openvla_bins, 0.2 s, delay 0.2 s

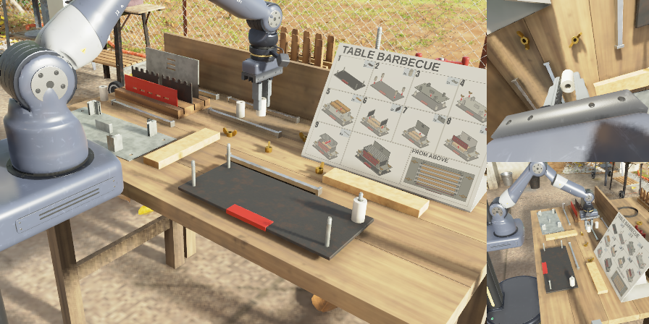R 47 -152 1355, -1 89 46, -64 34 -68, 24. Base. Camera 582, 2 -89 -45

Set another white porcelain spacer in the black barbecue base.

113 136 90 128 128 128 0 128 128 128
